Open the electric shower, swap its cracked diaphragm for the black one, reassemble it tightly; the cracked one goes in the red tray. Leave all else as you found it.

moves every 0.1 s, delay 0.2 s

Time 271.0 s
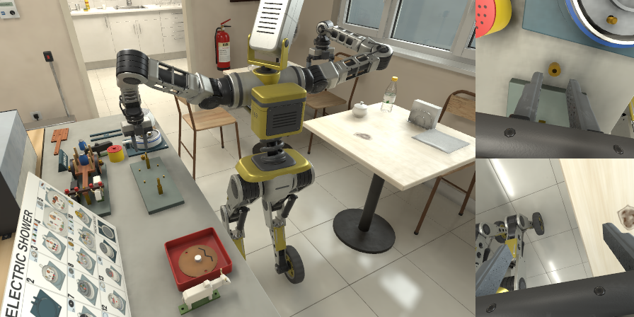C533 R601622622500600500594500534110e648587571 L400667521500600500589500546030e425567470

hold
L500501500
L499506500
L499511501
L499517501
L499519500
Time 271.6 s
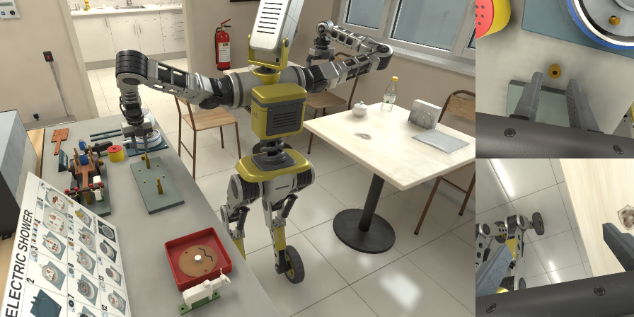C533 R601622621500600500594500534110e648587571 L400670521500600500589500546030e423568471

L500516500
L500511500
hold
hold
L500500500
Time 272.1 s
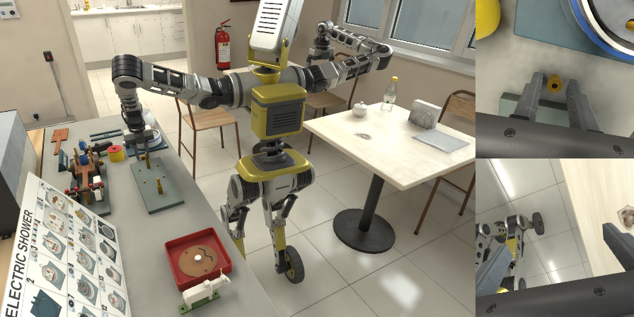C533 R601622622500600500594500534110e648587571 L400677521500600500589500546030e419572473

hold
L500500500500500500470
hold
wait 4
L500492500
L500483500500499500500
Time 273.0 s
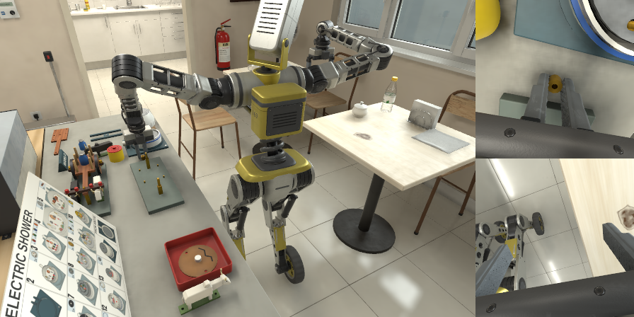C533 R601622622500600500594500534110e648587571 L400677521500600500589500546016e419572473

L500472500500495500500
L500466501500488499500
L500468504500472499500
L500474509500457500500
L499480514500450500500
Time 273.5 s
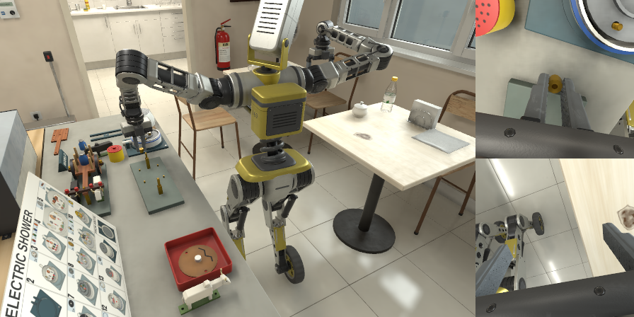C533 R601622621500600500594500534110e648587571 L399664521500600500581500558016e426565470

L499485518500448500500
L498491522500447500500
L498496524500447500500
L499499525501448500500e490491526
L499500525501450500500
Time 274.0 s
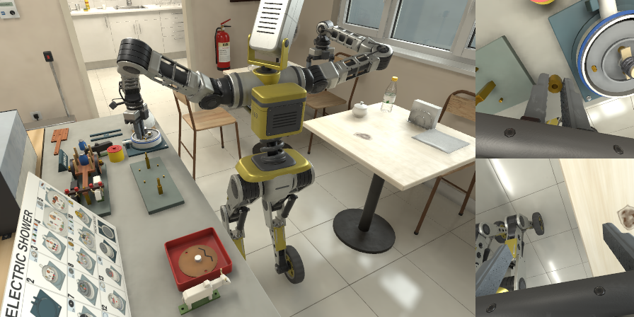C533 R601622621500600500594500534110e648587571 L399656530500600499501501600016e424560478

L499500523500459500500
L499500520500472500500
L499500512500486501500
L500500504501495500500
hold
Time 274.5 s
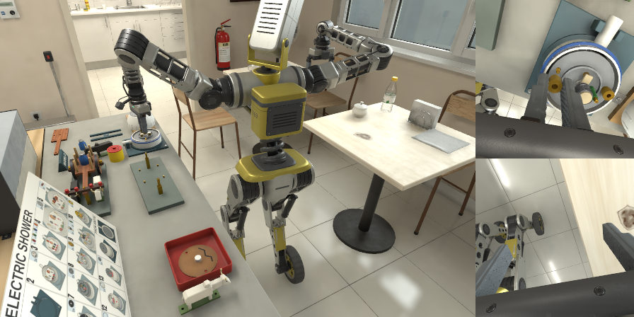C533 R601622622500600500594500534110e648587571 L399656542500600499436501577016e421557489

hold
hold
L499509499
L499517497
L499517498
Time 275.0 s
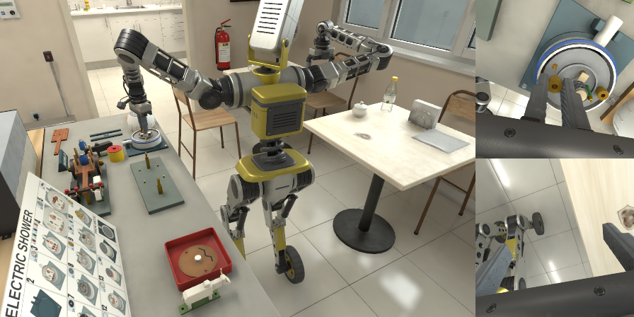C533 R601622622500600500594500534110e648587571 L399656543500600500433500574016e420558489

L500513499
L500510500
L500509500
L500505500
hold
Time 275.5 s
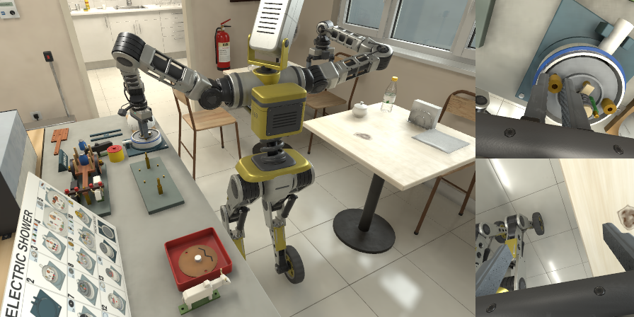C533 R601622622500600500594500534110e648587571 L399664542500600500433500574016e417561491

hold
L499500500500525501500
L499500500500549501500
L499500500500559500500e497512489
L499500500500559500500
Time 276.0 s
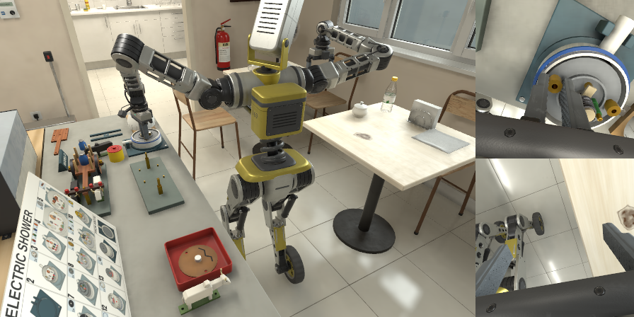C533 R601622622500600500594500534110e648587571 L399665542500600500453500588016e416564489

L499500500500559500500
L499500500500560500500
L499500500500560500500
L499500500500559500500
L499500500500559500500e499505495
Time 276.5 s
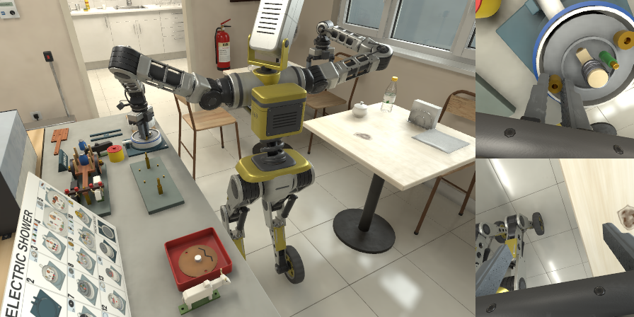C533 R601622621500600500594500534110e648587571 L399665542500600500558500581016e414570484

L499501500500560500500
L500501500500560500500
L499500500500560500500
L499500500500560500500
L499501500500559500500
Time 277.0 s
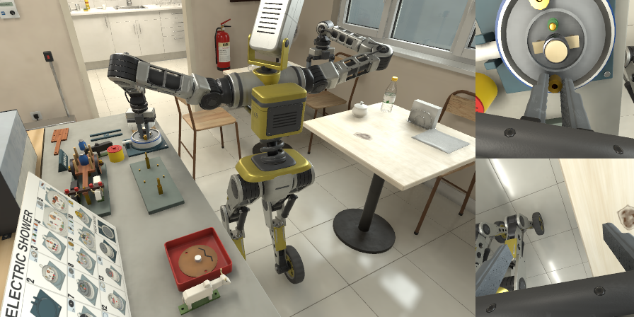C533 R601622621500600500594500534110e648587571 L399665542500600500599500484016e413574481

L499501500500559500500
L499501499500560500500
L499501499500560500500
L499501500500559500500
L499501500500559500500
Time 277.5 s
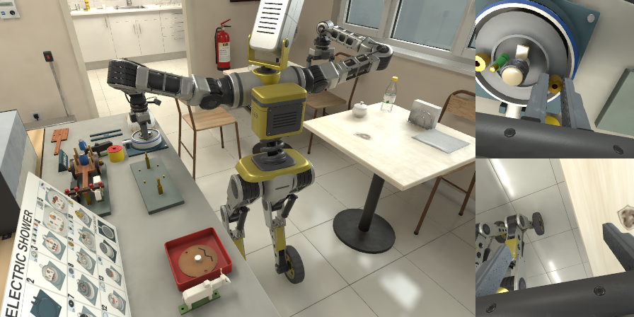C533 R601622622500600500594500534110e648587571 L399665542500600500529500404016e413577479

L499501500500560500500
L499501500500560500500
L499501499500555500500
L499501499500535500500
L499501500500513500500
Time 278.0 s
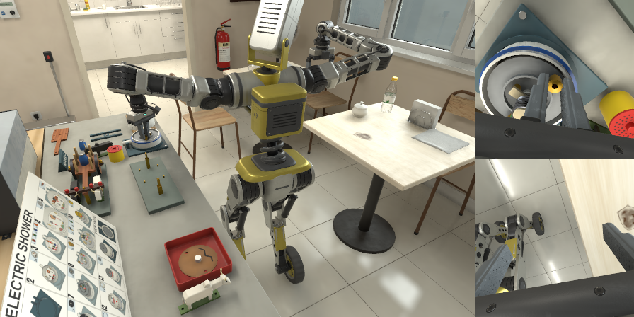C533 R601622621500600500594500534110e648587571 L399665542500600500436500423016e412579478

hold
hold
L499501500500477500510
L499501499500454500509
L500500500500445500500
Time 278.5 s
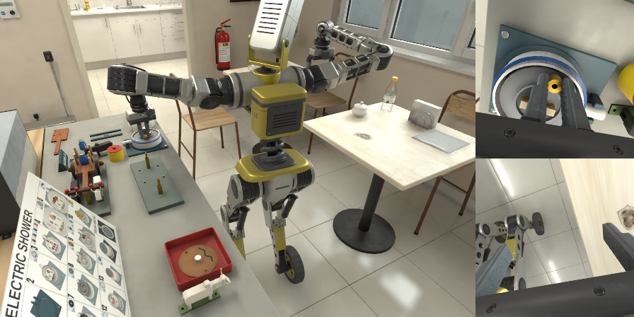C533 R601622622500600500594500534110e648587571 L399665542500600500415500447016e412580478

L501499500500445500500
L501500500500445500500
L500501500500445500500
L500500500500446500500e501493504
L500500500500446500500
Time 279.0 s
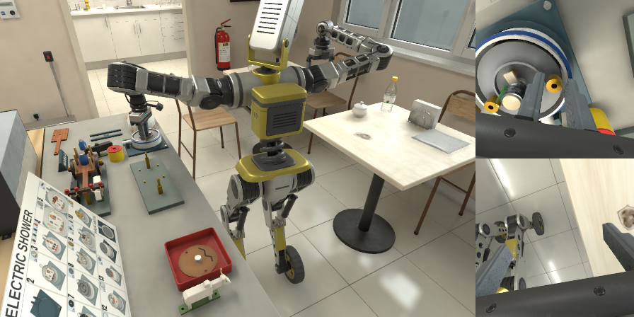C533 R601622621500600500594500534110e648587571 L399665542500600500503500400025e413577479

L500500500500445500500
L500500500500445500500
L500500500500445500500
L500500500500446500500
L500500500500446500500
